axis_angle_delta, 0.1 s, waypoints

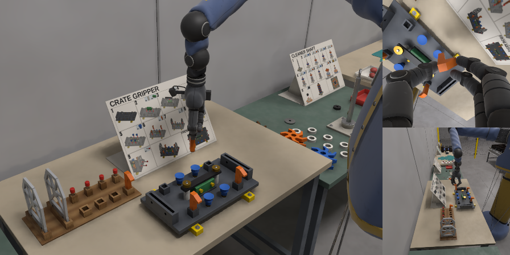R 642 -320 212, 3 -5 -100, 21 -98 5, 26, tips 0 -25 176, 15 28 179, -15 19 177. Base. Camera 273 826 919, 27 -82 -50, -95 -32 1

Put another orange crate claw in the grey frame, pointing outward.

position: -2.2 -2.9 -1.0; rotation: -0.02 0.00 1.00 17.5; gripper: 1.0; thumb: 0.0 0.7 -0.2; index: 0.0 -1.2 -0.3; middle: 0.0 0.0 0.0
base: 0.0 0.0 0.0
